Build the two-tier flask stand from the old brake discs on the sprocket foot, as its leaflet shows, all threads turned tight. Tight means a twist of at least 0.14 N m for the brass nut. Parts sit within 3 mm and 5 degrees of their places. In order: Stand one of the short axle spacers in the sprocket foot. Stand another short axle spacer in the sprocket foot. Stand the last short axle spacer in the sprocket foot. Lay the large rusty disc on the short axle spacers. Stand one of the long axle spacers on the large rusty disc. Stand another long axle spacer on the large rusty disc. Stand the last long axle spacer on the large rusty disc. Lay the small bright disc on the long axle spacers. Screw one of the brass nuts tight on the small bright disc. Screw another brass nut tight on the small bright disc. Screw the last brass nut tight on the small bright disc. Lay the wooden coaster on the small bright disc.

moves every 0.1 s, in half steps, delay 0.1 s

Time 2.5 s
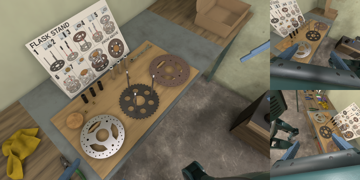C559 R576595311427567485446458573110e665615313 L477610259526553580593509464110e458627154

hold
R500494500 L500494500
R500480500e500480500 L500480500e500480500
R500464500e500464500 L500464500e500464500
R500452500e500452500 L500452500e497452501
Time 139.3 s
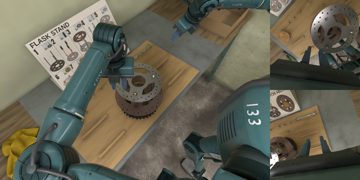C559 R542631395475593527574501567033e629590393 L481623327501600500600499505026e460580256

L470510500499464501500
L473512500500464500500
L473514500500462500500
L470516500500462500500
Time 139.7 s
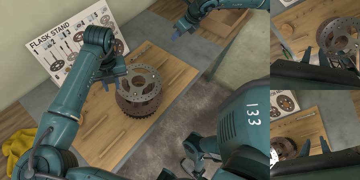C559 R542631395475593527574501567033e629590393 L475625327500600500595500531026e460581254

L470518500499462501500
L472520499499462501500
L473520500500462500500
L473520500500462500500
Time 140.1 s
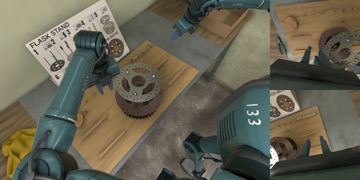C559 R542631395475593527574501567033e629590393 L469629327500600499583500556026e460583253

L473522500501464501500
L473524500501464501500
L473524500500462500500
L474522502500462500500
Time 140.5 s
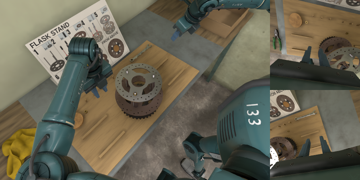C559 R542631395475593527574501567033e629590393 L463634327500600500564500576026e459585252

L474524502499462501500
L473524500499462501500e500502497
L473524500500464500500
L473522500501464501500
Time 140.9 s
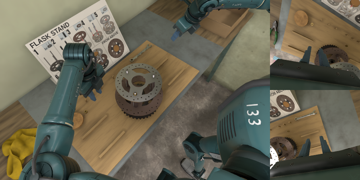C559 R542631395475593527574501567033e629590393 L457639327500600500541500591026e459586252

L476526500500462500500
L476526500500462500500
L477526502500462500500
L479526500499462501500
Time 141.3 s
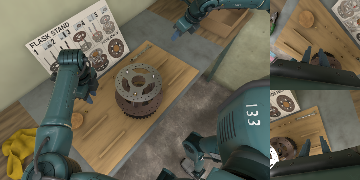C559 R542631395475593527574501567033e629590393 L452644327501600500515500599026e460589253

L479528500499462501500
L479528500501464501500
L480528499501464501500
L482530498500462500500
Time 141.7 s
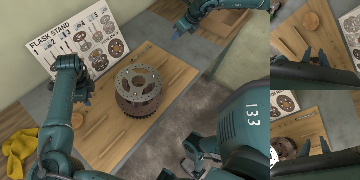C559 R542631395475593527574501567033e629590393 L448650327500600500487500599026e460592254

L482532501500462500500
L484532501499462501500
L484532501499462501500
L482534501501464501500
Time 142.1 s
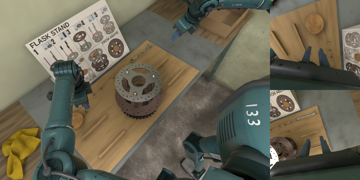C559 R542631395475593527574501567033e629590393 L444656327500600499460501592026e461595255

L479542500501466501500
L477546499500474500500
L479546500
L483534499
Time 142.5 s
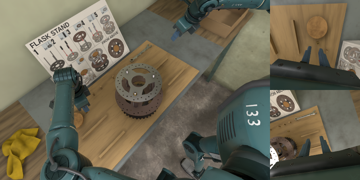C559 R542631395475593527574501567033e629590393 L439665327500600500441500581026e463599258

L492516500
hold
hold
hold
